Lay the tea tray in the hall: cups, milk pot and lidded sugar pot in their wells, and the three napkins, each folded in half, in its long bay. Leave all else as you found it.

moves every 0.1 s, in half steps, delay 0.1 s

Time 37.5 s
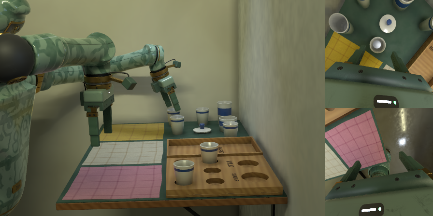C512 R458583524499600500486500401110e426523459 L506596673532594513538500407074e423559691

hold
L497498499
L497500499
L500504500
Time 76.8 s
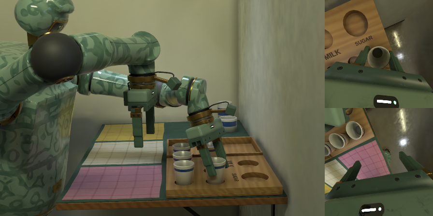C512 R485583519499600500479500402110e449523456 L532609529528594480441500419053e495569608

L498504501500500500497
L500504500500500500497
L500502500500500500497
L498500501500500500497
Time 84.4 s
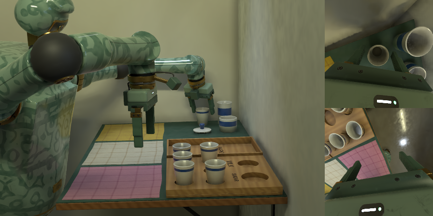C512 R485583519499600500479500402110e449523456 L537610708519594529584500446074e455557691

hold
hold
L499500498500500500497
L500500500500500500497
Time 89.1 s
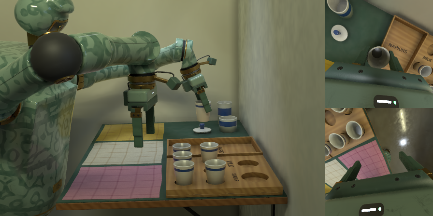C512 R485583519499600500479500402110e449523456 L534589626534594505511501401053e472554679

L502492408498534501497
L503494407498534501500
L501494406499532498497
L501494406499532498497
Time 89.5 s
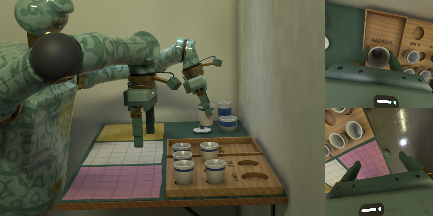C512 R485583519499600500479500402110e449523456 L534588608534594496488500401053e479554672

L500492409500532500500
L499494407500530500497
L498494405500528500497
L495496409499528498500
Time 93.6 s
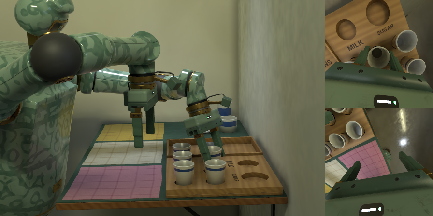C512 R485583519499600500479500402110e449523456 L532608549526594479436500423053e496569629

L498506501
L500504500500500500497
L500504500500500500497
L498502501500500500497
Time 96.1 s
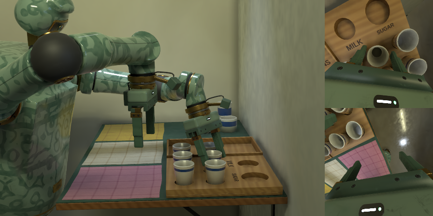C512 R485583519499600500479500402110e449523456 L531608550526594478436500423068e495569629

L490440520
L489438532502498499512
L495450554502494499500
L502466572500488500500
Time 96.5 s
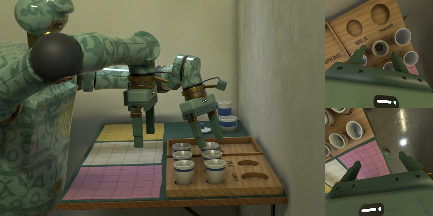C512 R485583519499600500479500402110e449523456 L529595557528594479438501422080e496560636

L506482584500482500500
L508492590502478499500
L508496590502476499500e477500567
L507496588499476498500
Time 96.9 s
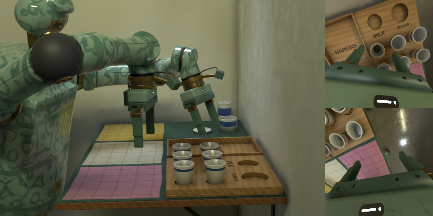C512 R485583519499600500479500402110e449524456 L531592576531594484451501413080e492558651

L508498590501474497500
L510498589501472497500
L508496590501470497500
L508498590501468497500
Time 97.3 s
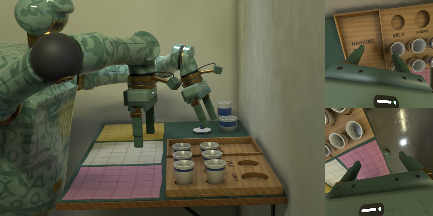C512 R485583519499600500479500402110e449524456 L533591595536593491470502405080e485557664

L508498590501468497500
L508496590501468497500
L508496590501466497500
L508496590501466497500
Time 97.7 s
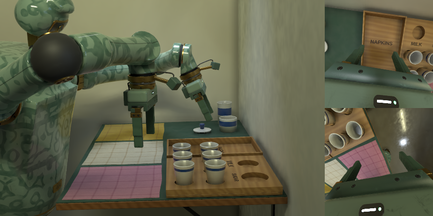C512 R485583519499600500479500402110e449524456 L535591612539592499491503400080e479556673

L506496590500464496500
L506496590500466496500
L506496590501466497500
L508496590501466497500
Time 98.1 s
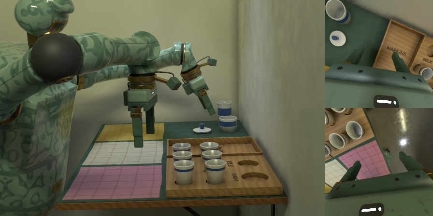C512 R485583519499600500479500402110e449524456 L536591632540591509517503401080e470555681

L508498590501466497500
L510498589500466496500
L514496587502468495500
L515498586501470497500
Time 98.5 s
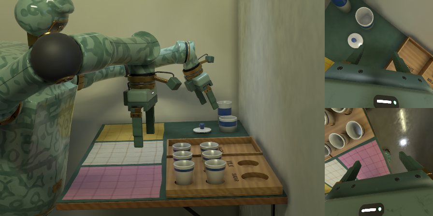C512 R485583519499600500479500402110e449524456 L538590652539590520542502409080e464554686

L523498587501470497500
L527498583501472497500
L530498583501472497500
L531500581501474497500
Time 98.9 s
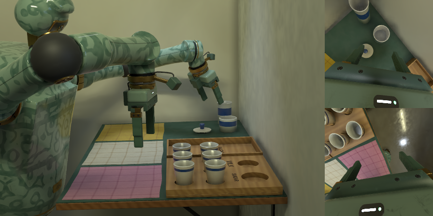C512 R485583519499600500479500402110e449524456 L544590673534589529563501422080e462555687

L531500581503478496500
L531498581503480496500
L530498579500482496500
L527500574501486497500
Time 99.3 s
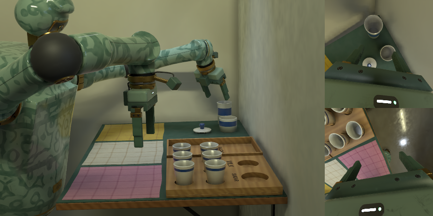C512 R485583519499600500479500402110e449524456 L551590690531589535574500433080e465555685

L524500562502492499500
L522498549
L515496535
L509498522
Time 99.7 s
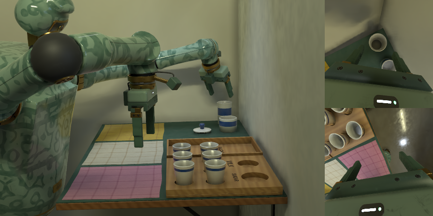C512 R485583519499600500479500402110e449524456 L555591702529589536577501436080e468555683

L504498509
hold
hold
hold
hold
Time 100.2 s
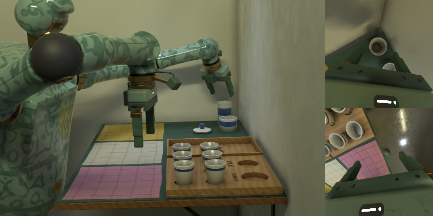C512 R485583519499600500479500402110e449524456 L556590703530588536577500436080e469555682

L501506502500500500497
L505514506
L510528511
L512538516
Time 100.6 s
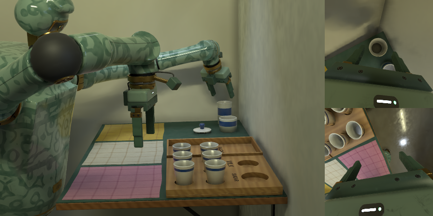C512 R485583519499600500479500402110e449524456 L557594705530588536577501436077e470556682

L513542518499500498500
L513540518
L511530513
L505518506
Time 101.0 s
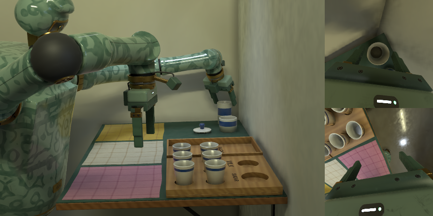C512 R485583519499600500479500402110e449524456 L560602708530588536577500436077e471559680

L502508504
hold
hold
L500498500500500500495
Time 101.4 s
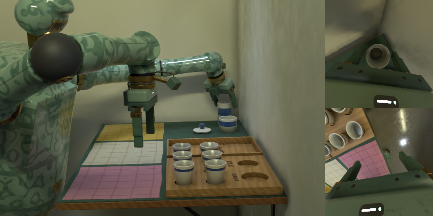C512 R485583519499600500479500402110e449524456 L560604709530588536577500436077e472560679

Le498492501
L499498498500500500495
hold
L498498501500500500495
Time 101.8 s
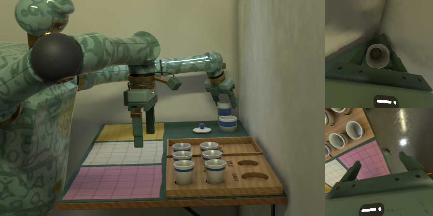C512 R485583519499600500479500402110e449524456 L561604708530588536577500436067e472558679

hold
L498498501500500500495
hold
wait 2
L497490499502500499495
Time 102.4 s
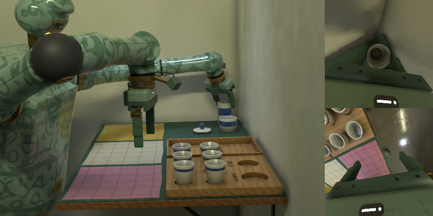C512 R485583519499600500479500402110e449524456 L561604709530588536577500436061e472558679

L496480495
L492464493
L490450489
L488436484498502501500
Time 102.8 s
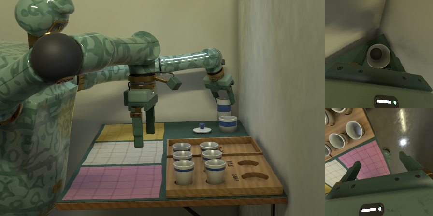C512 R485583519499600500479500402110e449524456 L559597707530588537577500436061e471556680

L485430474498506501500
L486442449500510500500
L488458426500514500500
L489478410500518500500
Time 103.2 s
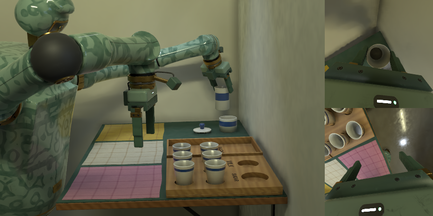C512 R485583519499600500479500402110e449524456 L557585697533588534572500431061e469554682

L490492402500520500500
L491502400500522500500
L493502399498524501500
L492502397498528501500e506496495
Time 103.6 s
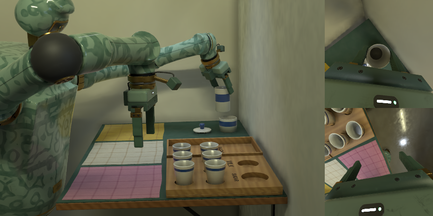C512 R485583519499600500479500402110e449524456 L555584676538588529560500420061e468554683

L492502397500528500500
L495502398500528500500
L497504399498530501500
L501502397498532501500
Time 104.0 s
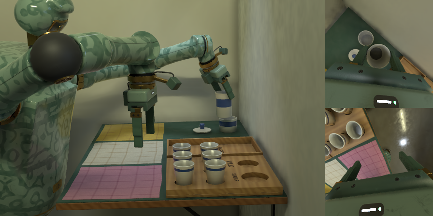C512 R485583519499600500479500402110e449523456 L554585654543588520541500409061e471554680

L502502399500530500500
L502502399500530500500
L503502398500532500500
L504502400500532500500
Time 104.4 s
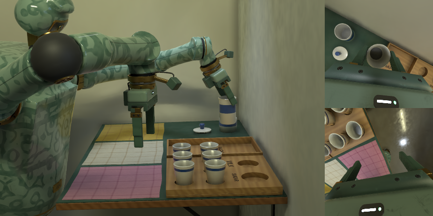C512 R485583519499600500479500402110e449523456 L555586632547588509519500402061e478555673

L503502401500530500500
L503500401500528500500
L503500401500528500500
L503502401500528500500
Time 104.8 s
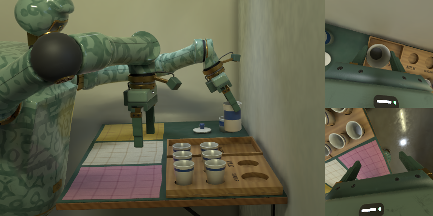C512 R485583519499600500479500402110e449523456 L556586613547588500500500400061e483556666

L503502401500526500500
L503500401499524498500
L503500401499524498500
L501502402500522500500
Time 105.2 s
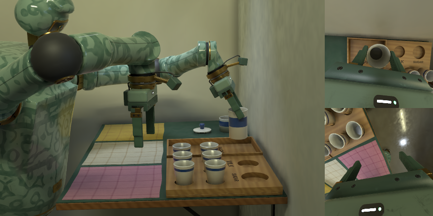C512 R485583519499600500479500402110e449523456 L558587588546588490478500402061e492558650

L502502403500518500500
L502506412499516498500
L502512421499512498500
L500524440
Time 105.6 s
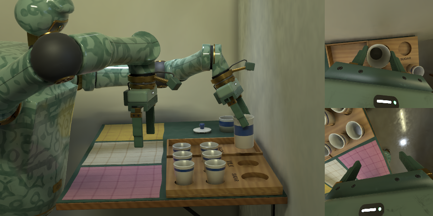C512 R485583519499600500479500402110e449523456 L558589569545588485467500406061e496559636

L499530458500502500500
L501526479
L499518494
L498510501
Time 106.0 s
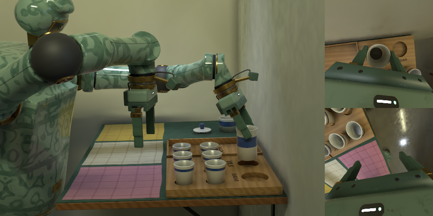C512 R485583519499600500479500402110e449523456 L559595563544588484466500406061e496561631

L498502501
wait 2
L498498501
L500502500
L502506499
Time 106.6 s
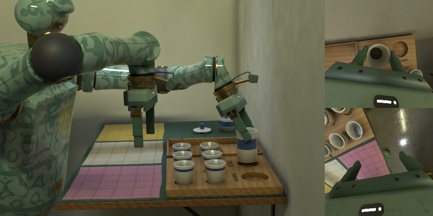C512 R485583519499600500479500402110e449523456 L559596563544588484466500406061e496562631

L501506497
L499506498
L500506500
L500506500
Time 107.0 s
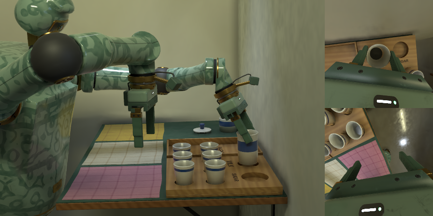C512 R485583519499600500479500402110e449523456 L559598563544588484466500406061e496563631

L498506501
L498508501
L498506501
L497504499
